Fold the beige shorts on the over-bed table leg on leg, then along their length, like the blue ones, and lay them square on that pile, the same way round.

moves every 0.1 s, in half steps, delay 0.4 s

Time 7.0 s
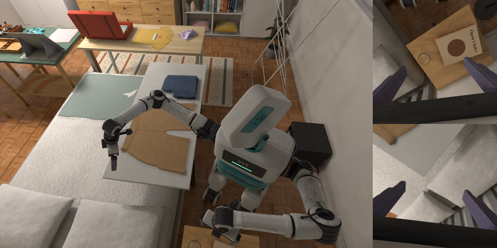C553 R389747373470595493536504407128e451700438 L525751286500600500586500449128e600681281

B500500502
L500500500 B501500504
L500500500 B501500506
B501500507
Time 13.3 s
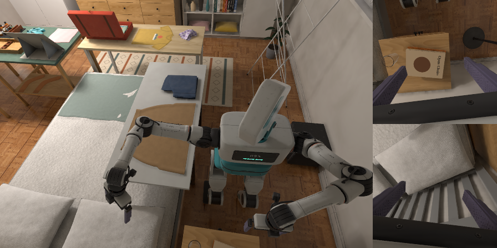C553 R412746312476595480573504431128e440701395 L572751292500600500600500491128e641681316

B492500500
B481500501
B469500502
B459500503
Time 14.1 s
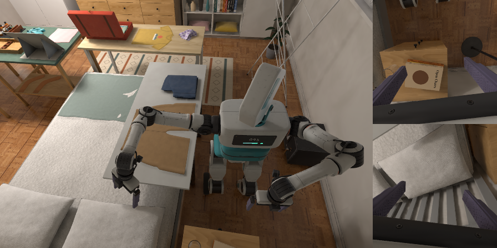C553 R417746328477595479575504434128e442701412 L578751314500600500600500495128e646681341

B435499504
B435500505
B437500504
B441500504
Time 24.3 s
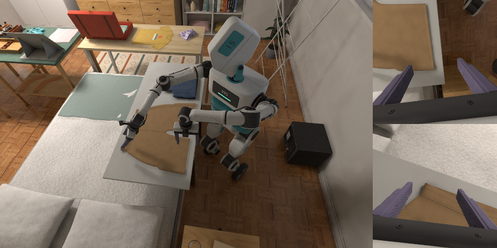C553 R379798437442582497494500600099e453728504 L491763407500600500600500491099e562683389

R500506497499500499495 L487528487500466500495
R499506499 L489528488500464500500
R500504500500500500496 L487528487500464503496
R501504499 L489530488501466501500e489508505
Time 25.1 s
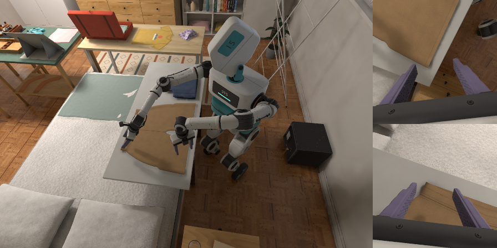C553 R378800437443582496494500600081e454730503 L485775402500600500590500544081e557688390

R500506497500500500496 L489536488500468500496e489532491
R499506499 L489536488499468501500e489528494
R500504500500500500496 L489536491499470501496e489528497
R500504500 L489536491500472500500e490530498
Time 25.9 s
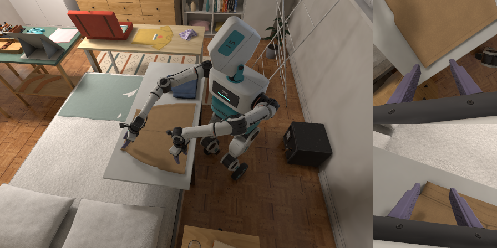C553 R378803436443582496494500600065e455731502 L480790397500600500557500582065e551698390

R499504499500500500497 L492532491500476500497
R500504497 L493532493500478500500
L493528493500480500500e497532497
L496516496499486501500
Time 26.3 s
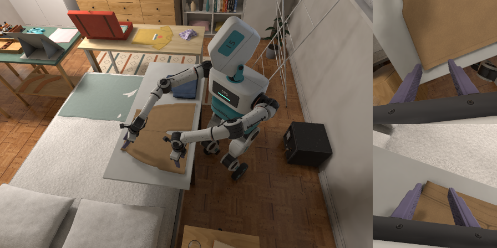C553 R378804436443582496494500600059e455732501 L478798394500600500537500593059e548706390

R500500500 L500506497
hold
hold
R500504500 L500504500
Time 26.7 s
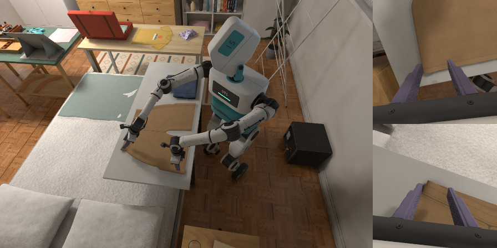C553 R378804435443582496494500600056e455732500 L476805393501600500520500598056e546712391

R499510501 L500508500
R499516501 L499516501
R499520501 L499520501
R499522501 L500524500
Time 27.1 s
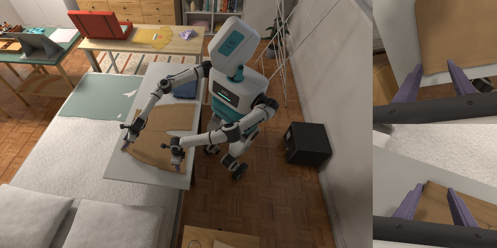C553 R378804435443582496494500600056e455732500 L476806392500600500518500598056e547713390

R499524501 L500526500
R499526501 L500528500
R499526501 L500526500
R499524501 L500524500
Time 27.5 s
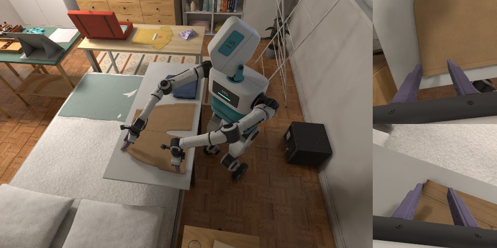C553 R378808436443582496494500600056e456734500 L476809393500600500518500598056e546715391

R499520501 L500522500
R499516501 L500516500
R500512500 L500510500
L500510500
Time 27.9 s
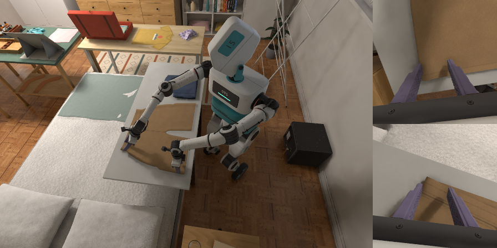C553 R378813436443582496494500600056e457737498 L476815393500600500518500598056e545718391

hold
hold
R499510501501500499494 L500508500500500500494
hold
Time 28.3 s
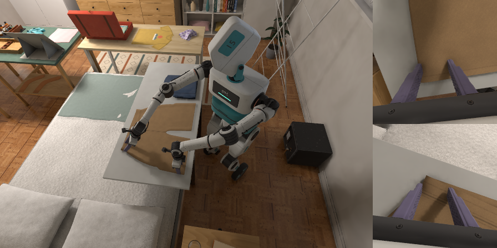C553 R378816436443582496494500600056e458739497 L476817393500600500518500598056e545720392

hold
R500508500
hold
hold
R500508500499500499494 L501508499499500499494
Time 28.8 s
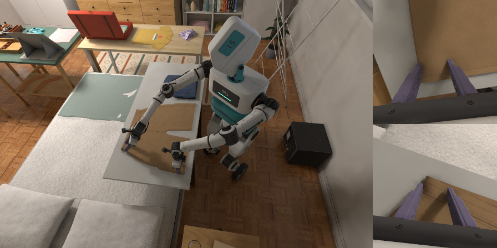C553 R377816436443582497494500600050e458739497 L476818393500600500518500598056e545721391

hold
L501506499
hold
R500508500501500499494 L501506499500500500494
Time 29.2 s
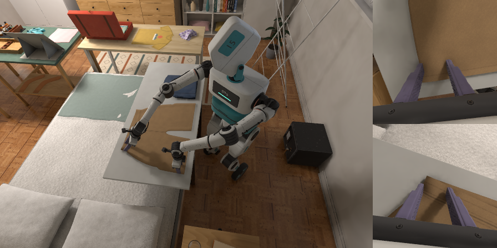C553 R377816436443582497494500600044e458739497 L476817393499600500518500598044e545721391

hold
hold
hold
R500506500499500499494 L501506499499500499494
hold
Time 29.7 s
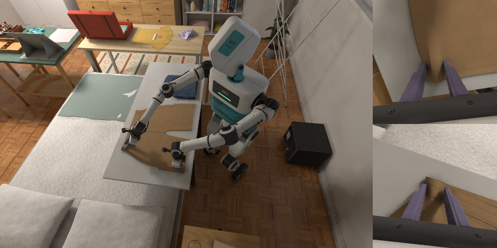C553 R377816436443582497494500600039e458739497 L476817393499600500518500598039e545720391

hold
hold
R500508500500500500495 L501506499499500499495
hold
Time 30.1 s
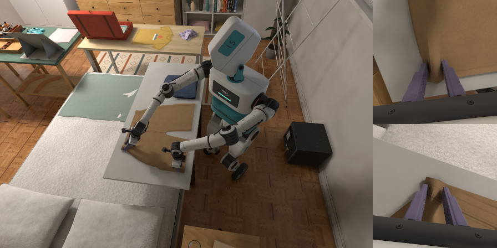C553 R377816436443582496494500600033e458739497 L476817393499600500518500598033e545720391

hold
hold
R500506500501500499493 L503506497500500500494
hold
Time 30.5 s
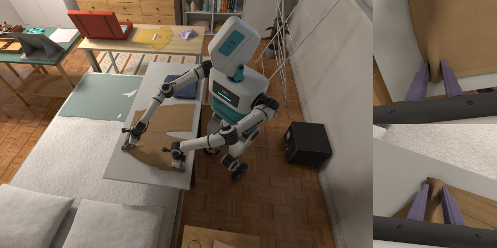C553 R378816436443582496494500600028e458739497 L476817393500600500518500598028e545720392

hold
hold
R499506501500500500495 L501506496500500497494
hold
L501506499
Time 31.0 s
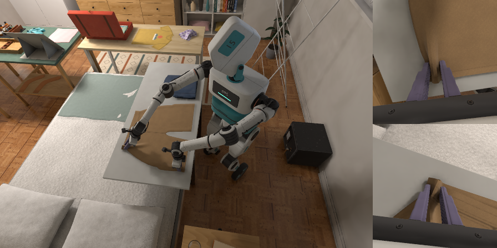C553 R378816436443582497494500600021e458739497 L476817393499600500519500598023e545720391

hold
R499508501499500499493 L501506499499500499494
hold
hold
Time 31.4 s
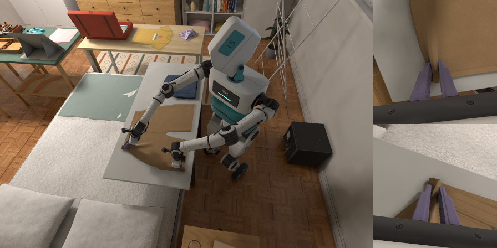C553 R378816436443582496494500600017e458739497 L476817393500600501518500598017e545721392

L503506497500500500500
R499506501501500499497 L503506497500500500495
hold
hold
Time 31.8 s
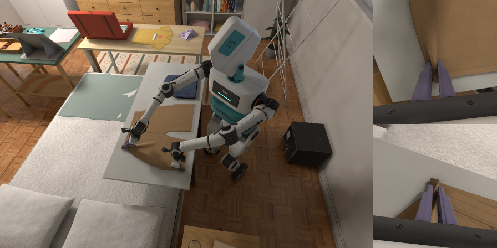C553 R378816436443582496494501600011e458739497 L476817393500600500518500598013e545721392

hold
L501506499499500499494
hold
L503506497499500499495
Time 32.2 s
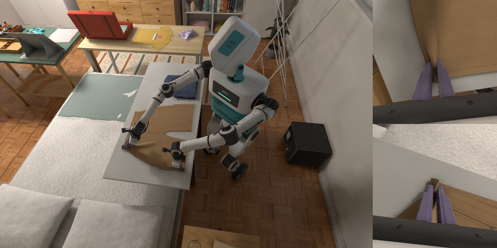C553 R378816436443582496493500600009e458739497 L476817393499600500518500598011e545720391

L503506497500500500495
L503506497501500499495
hold
L503508497499500499500
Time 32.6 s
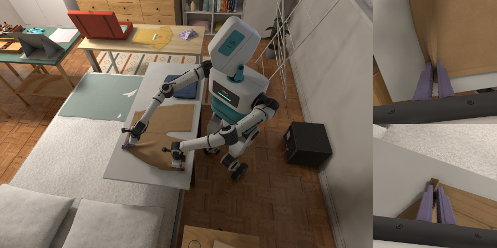C553 R378816436443582496493500600009e458739497 L476817393499600500518500598010e545720392

hold
hold
hold
hold
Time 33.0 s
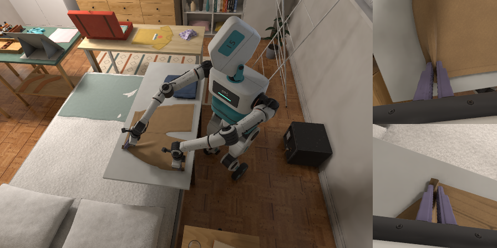C553 R378816436443582496493500600009e458739497 L476817393499600501518500598009e545721391

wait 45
R500498506499500501500 L504494504500500500500
R501490513 L504482510503500503500
R500484514499500501500 L503472509503500506500
R498480507497500503500 L501466507
R500478503496498501500 L501462507501500504500
R500478506 L503458509504500504500
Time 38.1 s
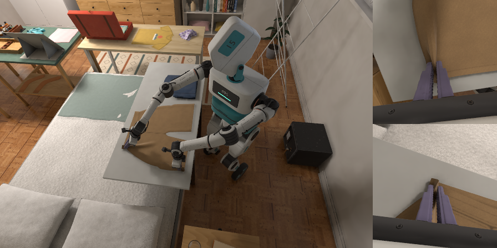C553 R378815436443582496493501600008e457738499 L476817393499600500519500598004e545719391

R501474507499500501500 L501452510504500504500
R501472507497500503500 L503450514501500504500
R500470511496500501500 L502446520501500504500
R503470514496498501500 L504444524503500506500
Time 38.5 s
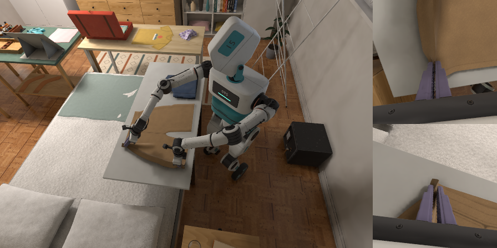C553 R378811438442581493493503600008e454735504 L476810395495600502519499598004e549713388

R503468517 L505442528504500504500
R502468520499500501500 L505440534503500503500e514456506
R504470521497500500500 L505442540501500504500
R504470524496500501500 L505442545501500504500
